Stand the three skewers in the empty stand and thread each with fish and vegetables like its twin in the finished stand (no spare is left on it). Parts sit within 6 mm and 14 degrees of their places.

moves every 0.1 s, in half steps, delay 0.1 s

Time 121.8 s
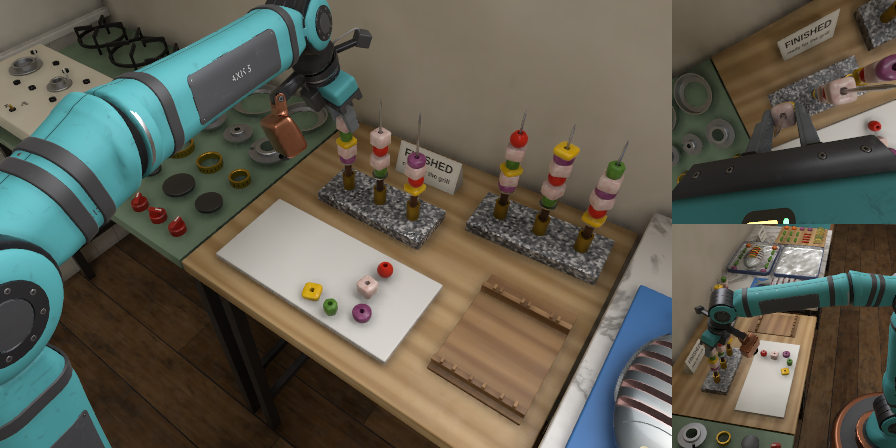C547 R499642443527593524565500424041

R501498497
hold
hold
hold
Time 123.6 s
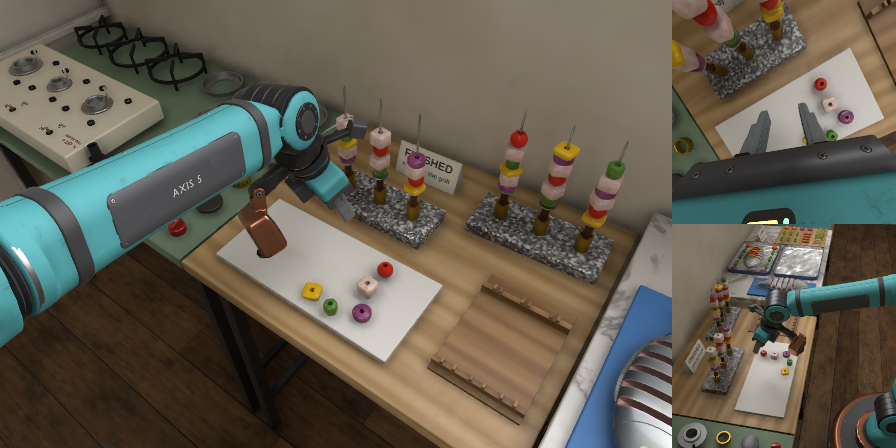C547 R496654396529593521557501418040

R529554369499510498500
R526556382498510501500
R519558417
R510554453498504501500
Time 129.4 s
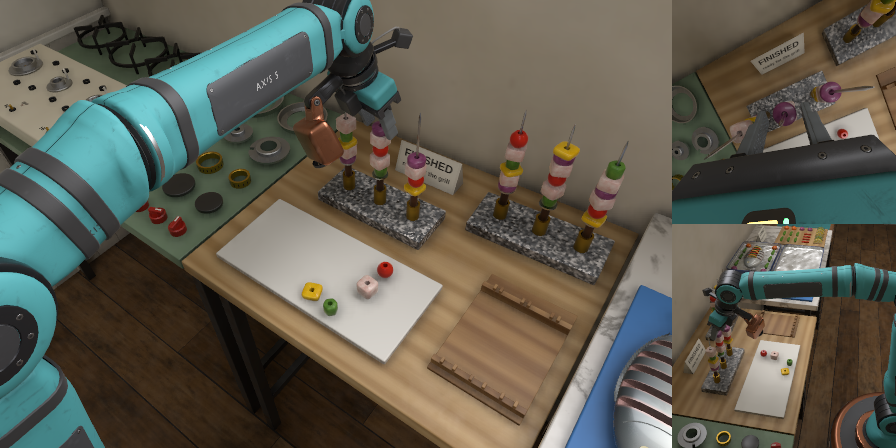C547 R514637432528593523565500424046

R440494429500516500500
R439506410500536500500
R461528403500558500500
R484544405500572500492
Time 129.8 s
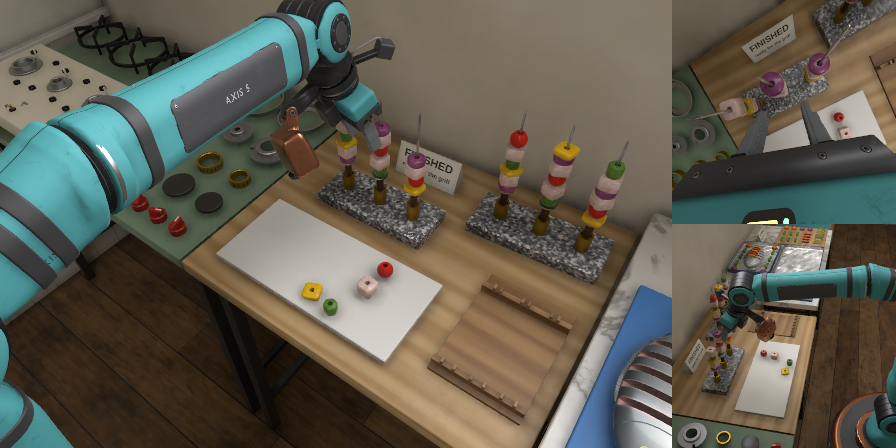C547 R506637421530593521557500418046

R503558411498580501500
R506560414498582501500
R506558414500582500500
R504556413500582500500
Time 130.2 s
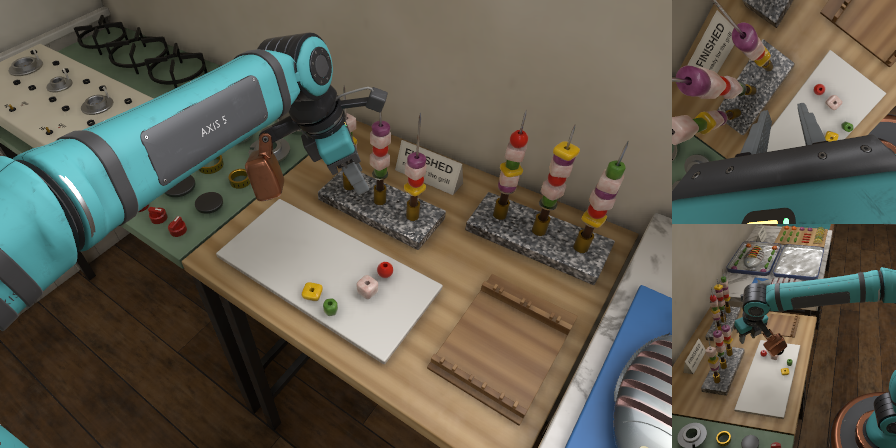C547 R504646405536593505514500401038

R505558412500584500500
R505560415500584500500
R505562420500580500500
R503564425500572500500
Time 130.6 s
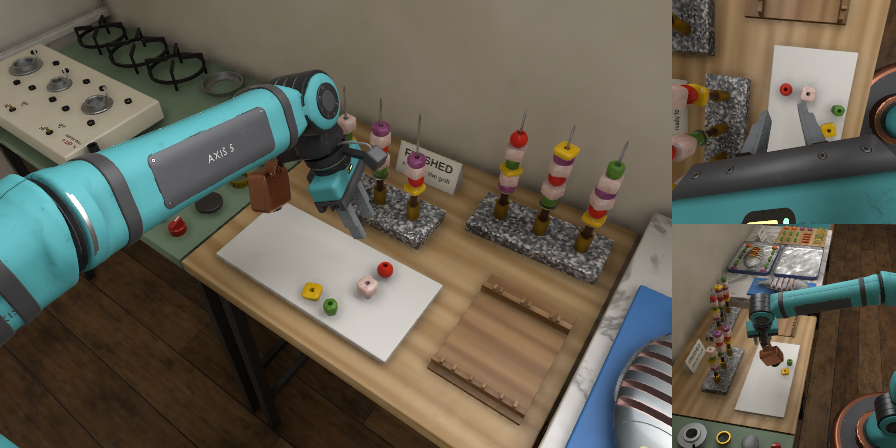C547 R505657390534593487462500407038

R504564445498552501500
R501558466500530500500
R500538487500512500500
R497516495500504500500
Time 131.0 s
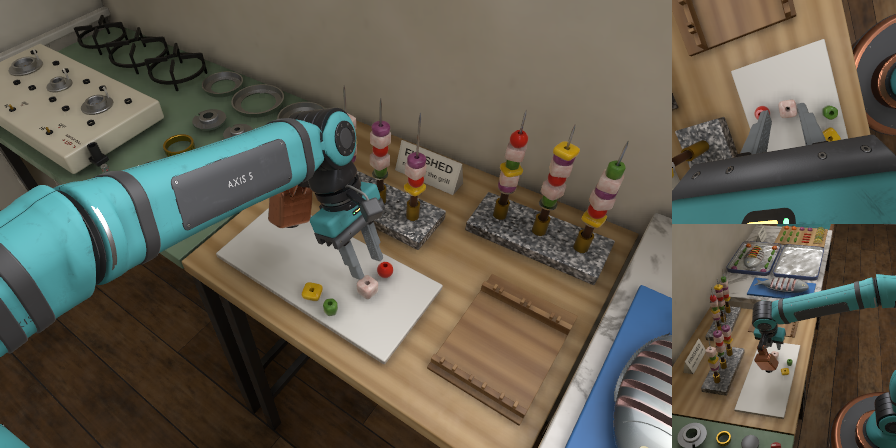C547 R506669379527593476432500426038

hold
hold
hold
R499498498
R499508498500504500500
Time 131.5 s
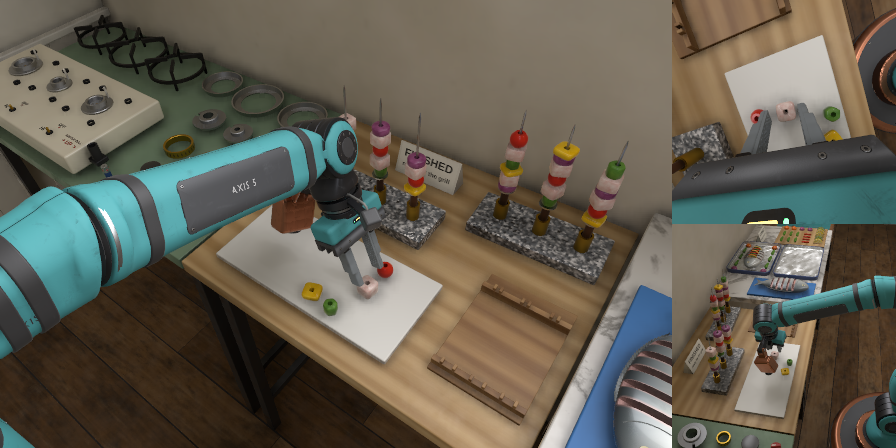C547 R506671379526593475431500428038

R499526498500512500500
R499544498500516500497
R499552498
R499542498500504500497
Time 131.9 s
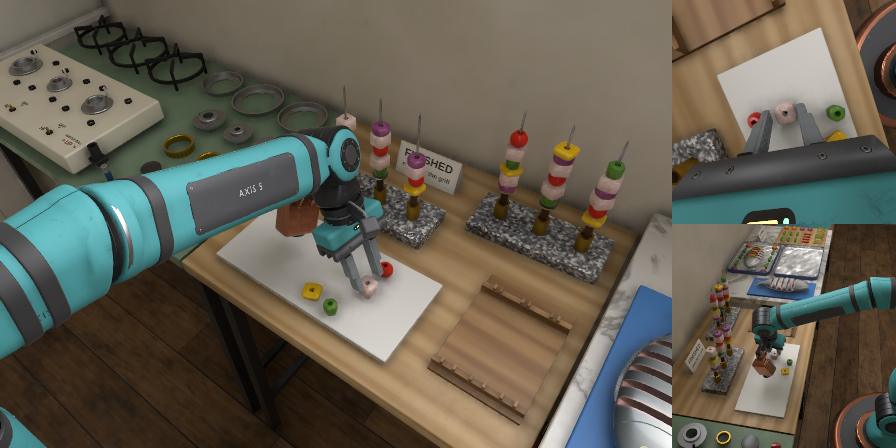C547 R506677379524593473426500433035

R497522499
R497506499503500501497
hold
R499498498500500500497
